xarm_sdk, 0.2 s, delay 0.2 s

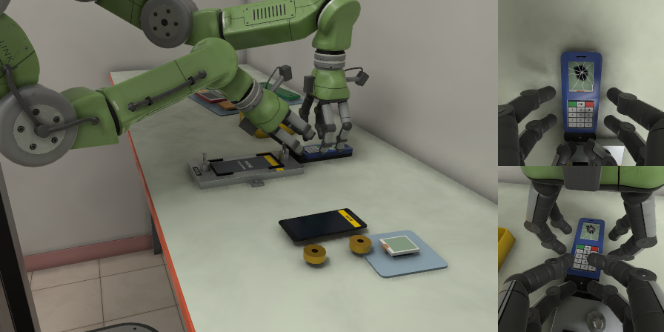R 505 -47 43, 74 14 -66, 19 -98 0, 14, tips 18 -15 146, 18 15 147, -18 15 146, -18 -14 146. L 561 -47 36, 0 0 -100, -1 -100 0, 57, tips 18 37 147, 18 -37 147, -18 -37 147, -18 37 147. Base. Camera 126 -783 353, 32 85 -41, 94 -34 1
right.set_servo_cartesian([505.0, -46.6, 43.0, 179.9, -48.5, 10.9])
right.set_gripper_position(93)
right.move_thumb(18.4, -14.8, 146.4)
right.move_index(18.4, 15.0, 146.6)
right.move_middle(-18.4, 14.6, 145.9)
right.move_ring(-18.4, -13.6, 145.8)
left.set_servo_cartesian([561.3, -47.4, 36.2, 179.9, 0.0, -0.5])
left.set_gripper_position(385)
left.move_thumb(18.4, 36.6, 146.6)
left.move_index(18.4, -36.6, 146.6)
left.move_middle(-18.4, -36.6, 146.6)
left.move_ring(-18.4, 36.6, 146.6)
base.move(0.0, 0.0, 0.0)

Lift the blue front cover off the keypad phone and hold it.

right.set_servo_cartesian([502.9, -47.8, 33.3, 179.9, -47.5, 10.8])
right.move_thumb(18.4, -14.6, 146.7)
right.move_index(18.4, 15.2, 147.1)
right.move_middle(-18.4, 15.2, 147.1)
right.move_ring(-18.4, -16.3, 147.3)
left.set_servo_cartesian([562.6, -47.7, 30.9, 180.2, 0.1, -0.2])
left.set_gripper_position(386)
left.move_thumb(18.4, 37.5, 147.0)
left.move_index(18.4, -36.6, 146.7)
left.move_middle(-18.4, -36.6, 146.7)
left.move_ring(-18.4, 36.6, 146.7)
base.move(-0.1, -0.1, 0.0)
